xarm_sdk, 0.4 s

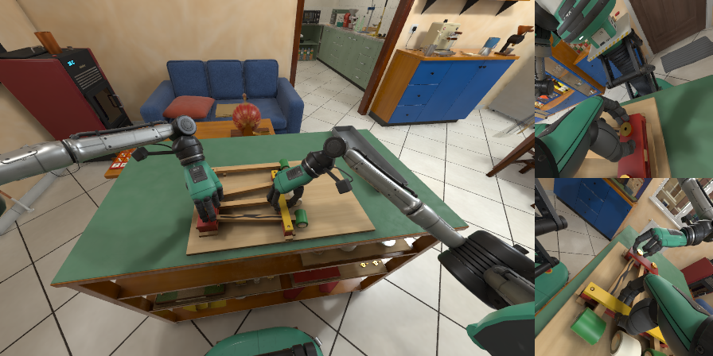R 454 -114 53, 0 5 -100, -1 100 5, 18, tips 15 31 124, 23 64 125, 6 64 126, -10 43 56, -22 42 51. L 453 109 67, -4 -1 -100, 92 39 -4, 36, tips 15 -21 124, 23 -72 125, 6 -73 126, -10 -40 66, -21 -39 60. Base. Head -8 37. Camera 146 -12 485, 70 -11 -71, -14 -99 2
right.set_servo_cartesian([453.6, -113.7, 53.0, 177.0, 0.0, -179.6])
right.set_gripper_position(157)
right.move_thumb(14.7, 31.3, 124.1)
right.move_index(23.3, 63.8, 125.2)
right.move_middle(5.8, 64.0, 125.5)
right.move_ring(-9.9, 43.1, 55.7)
right.move_little(-21.9, 42.0, 50.8)
left.set_servo_cartesian([453.5, 109.3, 67.1, -177.7, -0.5, 112.8])
left.set_gripper_position(320)
left.move_thumb(15.1, -21.2, 124.2)
left.move_index(23.4, -72.1, 125.5)
left.move_middle(6.3, -72.6, 125.7)
left.move_ring(-9.7, -39.8, 65.6)
left.move_little(-21.2, -39.0, 59.6)
base.move(0.0, 0.0, 0.0)
head.move(-8.1, 37.0)

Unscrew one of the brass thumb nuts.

right.set_servo_cartesian([453.6, -113.8, 52.7, 177.0, 0.0, -179.6])
right.set_gripper_position(26)
right.move_thumb(15.9, 41.5, 121.4)
right.move_index(22.9, 58.2, 124.1)
right.move_middle(5.6, 59.1, 123.8)
right.move_ring(-10.0, 43.4, 55.6)
right.move_little(-21.4, 41.6, 51.1)
left.set_servo_cartesian([451.9, 110.3, 66.7, -177.4, -0.1, 113.5])
left.set_gripper_position(134)
left.move_thumb(15.7, -35.8, 122.2)
left.move_index(23.0, -62.5, 124.1)
left.move_middle(6.3, -62.8, 123.7)
left.move_ring(-9.7, -40.3, 63.6)
left.move_little(-21.2, -39.0, 57.6)
base.move(0.0, 0.1, 0.0)
